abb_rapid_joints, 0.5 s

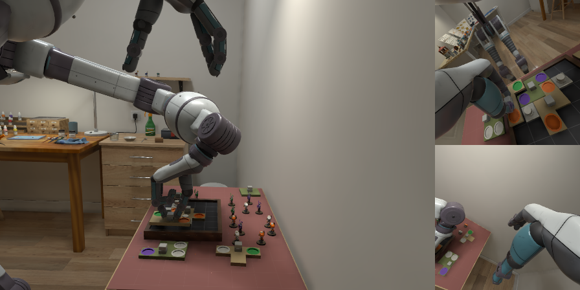R joints 83 43 -27 123 54 -114 45, 653 -233 1214, 0 0 -100, 100 0 0, 119, tips 21 -14 152, 30 130 154, 6 130 155. L joints 96 20 -89 80 108 -101 -117, 617 -1 846, -4 1 -100, 100 2 -4, 4, tips 21 -39 153, 24 -74 155, 9 -54 87. Torso joints 474. Base. Camera 726 -764 1181, 1 98 -19, 100 -1 3
T_ROB_R: MoveAbsJ [82.8,43.3,-26.9,123.1,53.9,-114.2,45.4], vmax, fine, tool0;
T_ROB_R: g_MoveTo 119.0;
T_ROB_R: Set_thumb [21.3,-13.6,151.9];
T_ROB_R: Set_index [30.0,129.6,153.6];
T_ROB_R: Set_middle [5.7,130.3,154.5];
T_ROB_L: MoveAbsJ [95.6,20.2,-89.1,80.5,108.3,-100.9,-116.6], vmax, fine, tool0;
T_ROB_L: g_MoveTo 4.3;
T_ROB_L: Set_thumb [21.3,-39.5,152.9];
T_ROB_L: Set_index [23.8,-74.1,155.2];
T_ROB_L: Set_middle [9.0,-54.3,87.0];
Set_torso [473.6];
Set_base [0.0,0.0,0.0];

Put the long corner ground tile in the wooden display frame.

T_ROB_R: MoveAbsJ [82.8,43.3,-26.9,123.0,53.9,-114.2,45.4], vmax, fine, tool0;
T_ROB_L: MoveAbsJ [95.2,20.1,-89.1,80.3,107.9,-100.6,-116.8], vmax, fine, tool0;
T_ROB_L: g_MoveTo 0.7;
T_ROB_L: Set_thumb [21.6,-41.6,152.4];
T_ROB_L: Set_index [24.2,-71.9,154.6];
T_ROB_L: Set_middle [8.9,-54.2,87.6];
Set_base [-0.1,0.0,0.0];
